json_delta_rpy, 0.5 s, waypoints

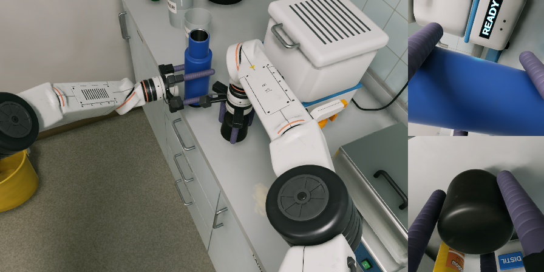R 784 -22 74, 0 0 -100, 30 95 0, 71. L 899 105 106, 64 -77 0, -38 -32 -87, 103. Camera 231 -100 833, 54 16 -83, 35 -94 5

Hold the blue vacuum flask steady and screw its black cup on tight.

{"right": {"position": {"x": -0.6, "y": 0.1, "z": 120.1}, "rotation": {"roll": 0.0, "pitch": 0.4, "yaw": 0.0}, "grip": 0.52}, "left": {"position": {"x": -12.9, "y": -13.5, "z": 19.3}, "rotation": {"roll": 0.2, "pitch": 0.0, "yaw": 0.0}, "grip": 0.77}}
